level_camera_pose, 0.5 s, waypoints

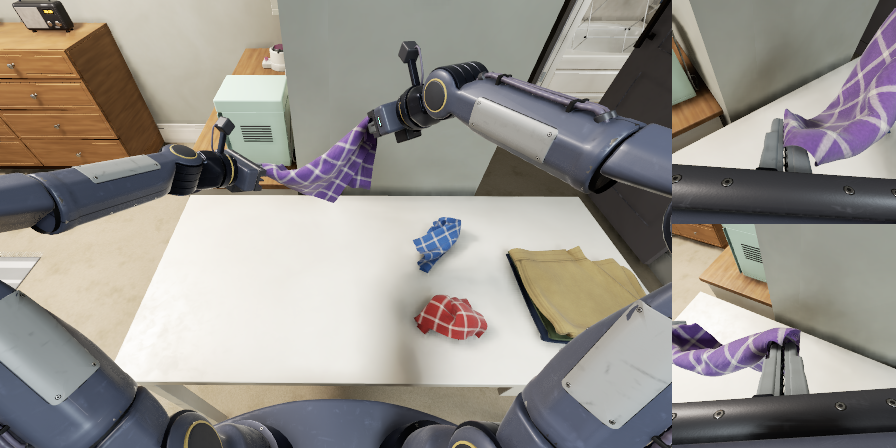R 82 344 566, -38 65 66, 87 0 49, 2. L -149 456 566, 55 52 65, 76 0 -65, 2. Base. Head 0 49. Camera 1578, 0 75 66, 100 0 0
R521586391462565566587500549002 L463614392555552565576500435002 B500500500 E500500

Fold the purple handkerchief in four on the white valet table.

R523595387462564567587500550000 L464599386546570554576500435000
